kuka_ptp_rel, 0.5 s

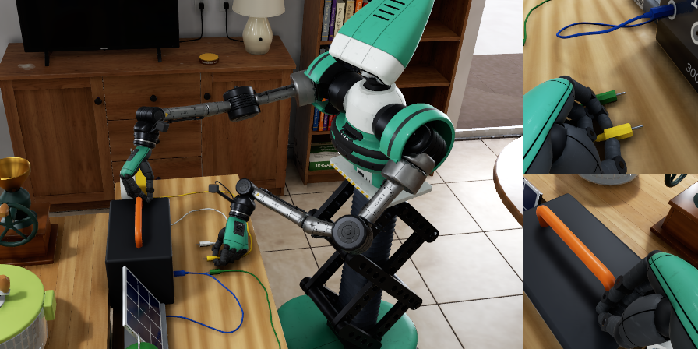R joints 80 16 -49 46 -109 70 -162, 687 -79 1021, -21 42 -88, 97 20 -14, 0, tips 14 41 123, 21 51 125, 4 50 125, -12 48 120, -27 53 110. L joints 48 11 -66 86 -4 -105 140, 543 40 839, 49 -12 -86, -25 -97 -1, 1, tips 18 -34 106, 18 -58 107, 6 -43 66, -10 -40 59, -21 -39 53. Torso joints 276. Base. Camera 1062 1269 1980, -40 -74 -54, -89 45 4

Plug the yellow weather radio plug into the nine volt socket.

R: PTP_REL {A1 0.09, A2 -0.03, A3 0.02, A4 -0.10, A5 0.02, A6 0.03, A7 -0.04}
R: SET_thumb({thumb_x -0.1, thumb_y 0.1, thumb_z 1.1})
L: PTP_REL {A1 6.97, A2 -5.02, A3 3.07, A4 -6.39, A5 2.31, A6 -1.49, A7 -3.97}
L: GRIP(0.0)
L: SET_thumb({thumb_x -0.6, thumb_y 5.9, thumb_z 3.3})
L: SET_index({index_x -0.8, index_y -5.4, index_z 3.9})
L: SET_middle({middle_x 0.0, middle_y -1.0, middle_z -2.8})
L: SET_ring({ring_x -0.9, ring_y -0.9, ring_z -0.9})
L: SET_little({little_x -0.4, little_y -1.1, little_z -1.1})
